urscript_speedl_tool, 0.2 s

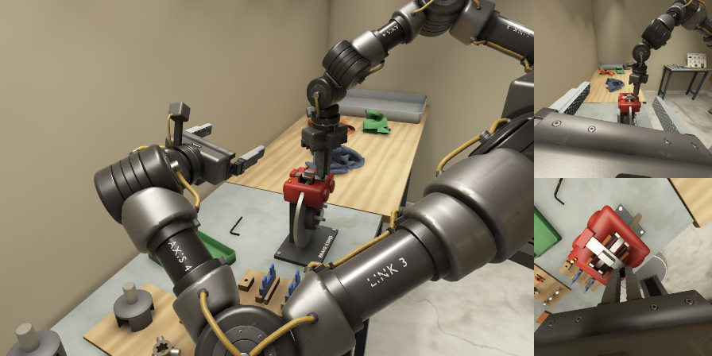R 133 438 871, 0 100 0, 86 0 52, 11. L -73 263 657, 49 7 87, 85 20 -49, 110. Base. Camera 687, -1 46 89, 100 3 0

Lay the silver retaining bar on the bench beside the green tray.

speedl(in_tool([0.001, -0.001, -0.003, 0.00, 0.00, -0.01]), a=5) # right
rq_move(255) # right
speedl(in_tool([0.000, 0.000, 0.000, 0.00, 0.00, 0.00]), a=5) # left
rq_move(0) # left
set_base([0.000, 0.000, 0.00])
